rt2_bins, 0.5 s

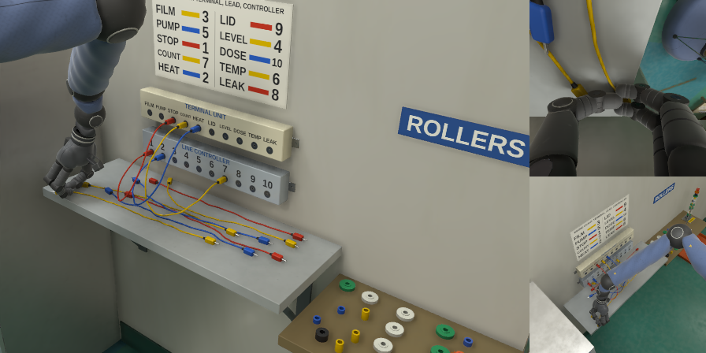R 721 168 9, -18 35 -92, -97 -23 10, 0, tips 0 -5 154, 15 6 158, -15 5 158. Base. Camera 162 -1105 697, 66 61 -43, 70 -72 5

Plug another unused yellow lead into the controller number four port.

0 128 127 130 128 128 128 255 128 129 128 128 127 128 128 127 128 128 128 128
